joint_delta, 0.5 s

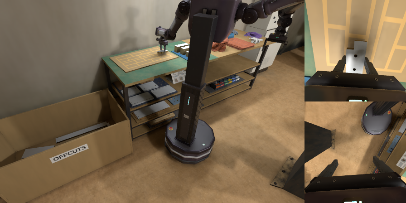R joints 14 119 -30 131 -61 13 123, 301 -411 1138, 0 0 -100, 0 100 0, 110. L joints 12 29 47 55 -63 -78 -9, 374 603 895, 0 0 -100, 33 94 0, 54. Torso joints 911. Base. Camera -1261 -409 1635, 65 46 -61, 58 -82 0

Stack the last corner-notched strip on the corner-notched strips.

R502501497501501500500500 L651483440458709399713490 B500500500
